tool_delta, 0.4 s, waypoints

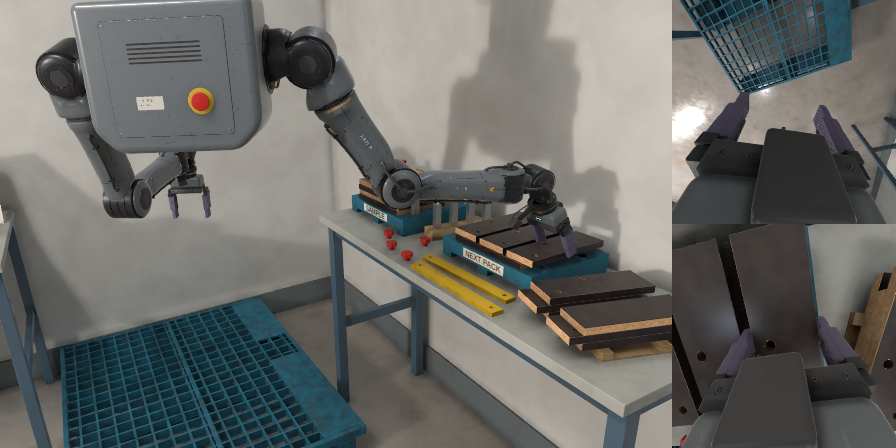R 549 554 1307, 38 91 19, 45 0 -89, 88. L -486 524 1625, 0 100 0, 100 0 -6, 94. Base. Camera 1501, -2 34 94, 100 5 0

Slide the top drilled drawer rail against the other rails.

R500500500501500500506 L500500500 B500500500
